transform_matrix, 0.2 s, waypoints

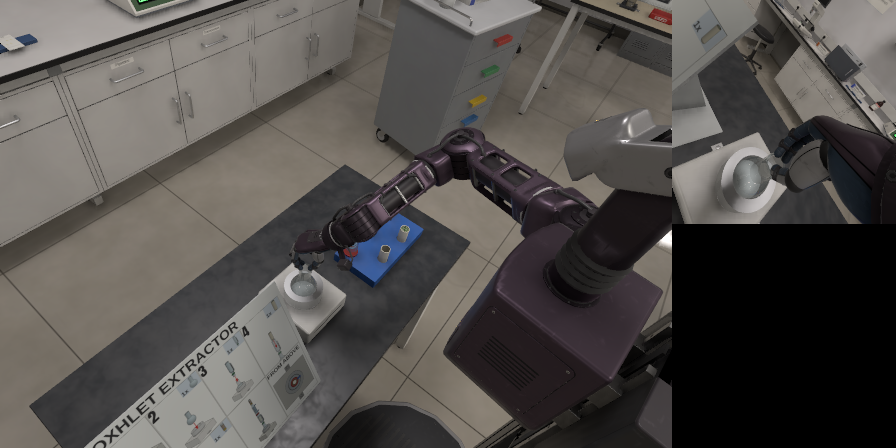R 470 12 895, -1 0 -100, 85 52 -1, 9, tips 13 30 103, 19 51 104, 5 52 104, -9 34 54, -18 33 49. Base. Camera 77 432 1709, 41 -52 -75, -69 -71 12
matrix: -0.520 0.854 -0.005 0.470 0.854 0.520 -0.003 0.012 0.001 -0.006 -1.000 0.895; gripper: 0.009; thumb: 0.013 0.030 0.103; index: 0.019 0.051 0.104; middle: 0.005 0.052 0.104; ring: -0.009 0.034 0.054; little: -0.018 0.033 0.049
base: 0.000 0.000 0.000

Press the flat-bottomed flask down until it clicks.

matrix: -0.520 0.854 -0.005 0.470 0.854 0.520 -0.003 0.012 0.000 -0.006 -1.000 0.887; gripper: 0.002; thumb: 0.013 0.037 0.101; index: 0.019 0.048 0.103; middle: 0.005 0.048 0.103; ring: -0.009 0.034 0.053; little: -0.018 0.033 0.048
base: 0.000 0.000 -0.001
